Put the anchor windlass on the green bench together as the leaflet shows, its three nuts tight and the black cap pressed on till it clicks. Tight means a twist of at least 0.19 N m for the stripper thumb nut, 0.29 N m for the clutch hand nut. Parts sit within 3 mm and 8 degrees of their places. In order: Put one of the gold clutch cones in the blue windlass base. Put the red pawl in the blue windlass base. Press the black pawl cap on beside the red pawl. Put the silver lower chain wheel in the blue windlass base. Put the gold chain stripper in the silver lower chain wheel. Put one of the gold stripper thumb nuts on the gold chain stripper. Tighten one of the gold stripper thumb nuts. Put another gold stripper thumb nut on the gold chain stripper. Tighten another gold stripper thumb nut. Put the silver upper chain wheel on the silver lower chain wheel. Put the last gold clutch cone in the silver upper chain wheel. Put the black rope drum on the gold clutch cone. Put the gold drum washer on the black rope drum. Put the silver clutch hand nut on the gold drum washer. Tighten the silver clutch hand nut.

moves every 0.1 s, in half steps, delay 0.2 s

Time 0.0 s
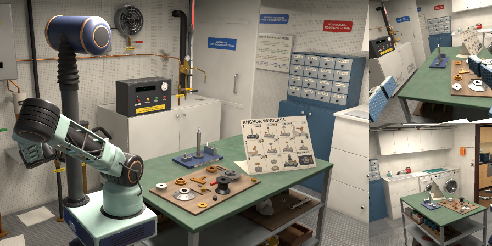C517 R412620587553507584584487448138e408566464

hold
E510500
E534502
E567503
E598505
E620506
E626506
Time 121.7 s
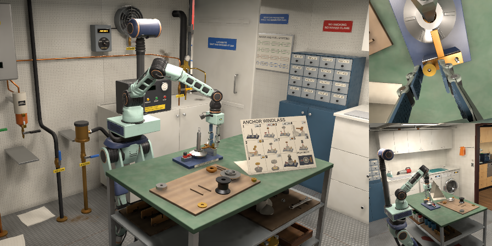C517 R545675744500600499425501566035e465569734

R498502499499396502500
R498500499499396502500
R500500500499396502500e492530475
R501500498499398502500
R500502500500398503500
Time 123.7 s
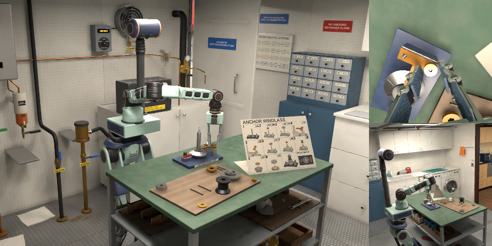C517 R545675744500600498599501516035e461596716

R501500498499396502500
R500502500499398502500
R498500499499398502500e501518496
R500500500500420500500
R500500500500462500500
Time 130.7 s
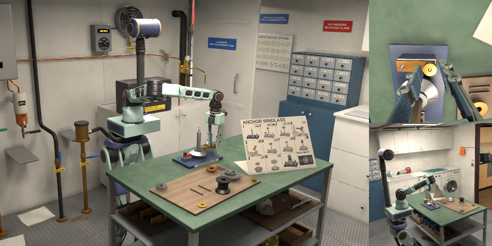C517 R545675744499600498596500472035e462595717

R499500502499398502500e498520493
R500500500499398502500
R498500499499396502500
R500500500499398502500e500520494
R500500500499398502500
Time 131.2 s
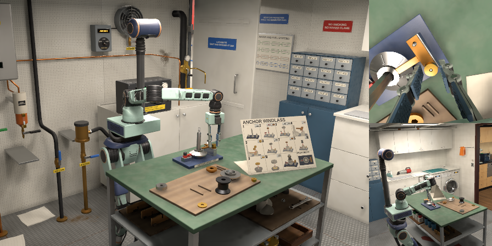C517 R545675744500600498582501557035e461599715

R500502500500406503500
R500500500499440502500
R500500500500480500500
hold
R500500500500500500465
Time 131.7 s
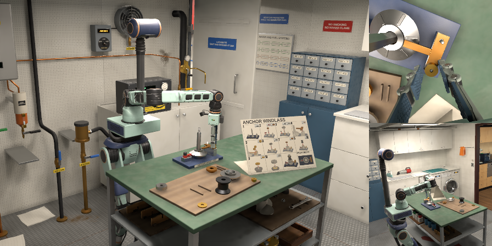C517 R545675744500600498521502598035e462602714

hold
hold
hold
hold
hold
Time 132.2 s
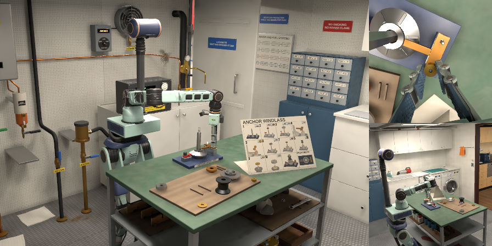C517 R545675744500600499520501598023e462602714

R500500497500508500500
R500500497500546500500e500500500
R500500497500584500500
R500500497501602498500
R500500497501606498500e497484503
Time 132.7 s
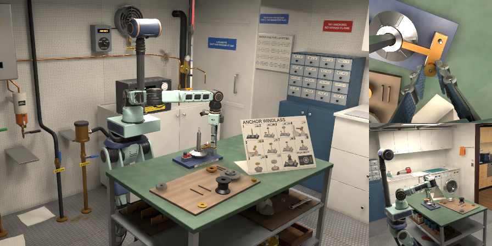C517 R545675744499600498543502590023e462602715

R500500497501608498500
R500500497501606498500
R500500497500608497500e495482503
R500500497500606497500
R500498497500604497500
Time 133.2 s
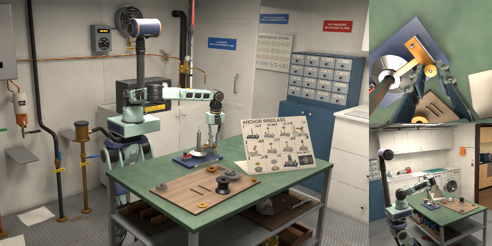C517 R545675744499600499600501503023e462597716

R500498497500606497500e493478505
R498498499500606497500
R498498499500606497500
R498498499500606497500e498476509
R498498499500606497500
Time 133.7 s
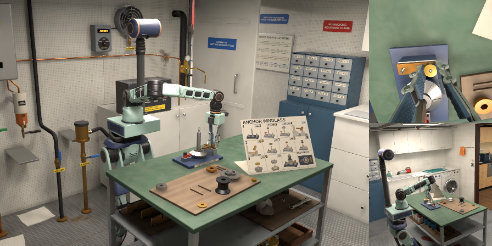C517 R545675744499600499564500424023e462591718

R498498499498608499500
R500498500498606499500
R500498500498604499500e502476513
R500498500500604497500
R500498500500606497500
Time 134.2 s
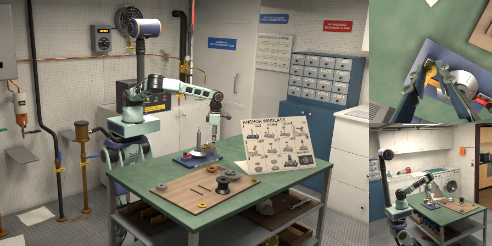C517 R545675744499600499470499405023e463584722

R500498500501598498500
R500498500501558498500
R500498500500522500500
hold
hold
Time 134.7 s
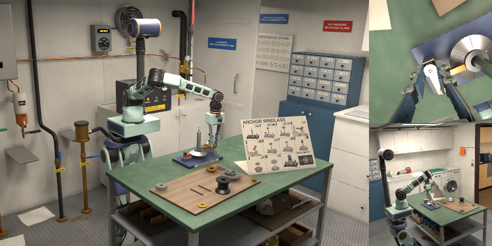C517 R545675744499600499413498452023e463579725

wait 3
R499496502
hold
hold
R499496502501530498500
R499496502501554498500
R499496502498540499500
R499496502498518499500
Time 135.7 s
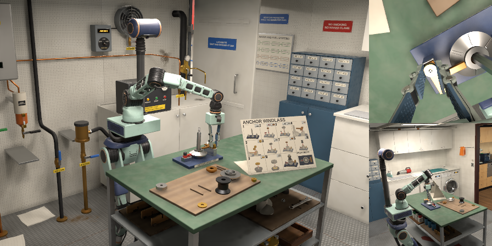C517 R545675744499600499405499470023e463577726

hold
hold
R500496500500502500517
hold
hold
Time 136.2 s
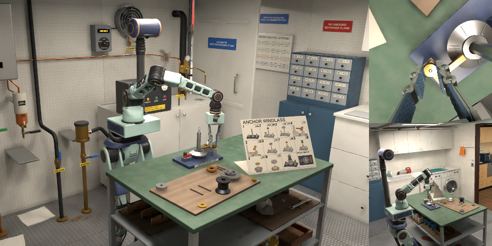C517 R545675744499600498403499476024e464576727

hold
hold
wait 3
R500502500
hold
R500502500
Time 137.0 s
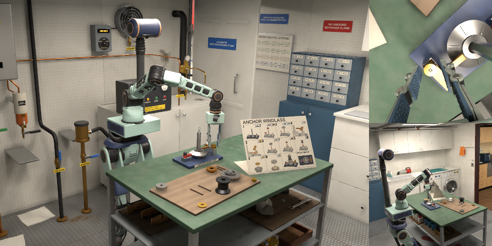C517 R545675744499600498403499477040e464576727

hold
hold
hold
R500480500e493500496
R504458493500498500503e489490501
R517448465494490498503e495488506
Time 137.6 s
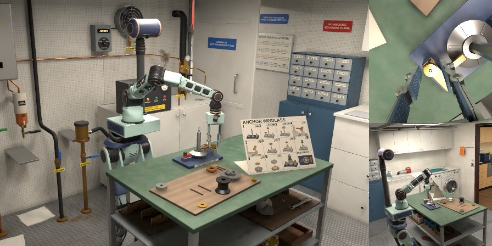C517 R545675744499600498403499477040e463576727

R532452438487480497504
R542464420484474494500
R548480412482474493503
R550492404481474492500
R550504404481474492500
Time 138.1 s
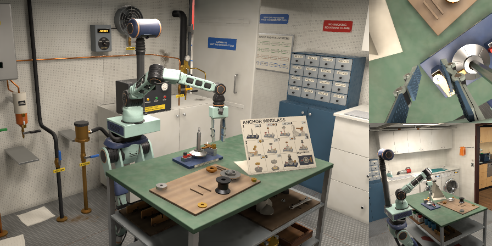C517 R553663730504599489408500462046e464576728

R548512410484476491500
R545516413485476490503
R543520416485474487500
R546522415483472483500e492538475
R548524410484470481500
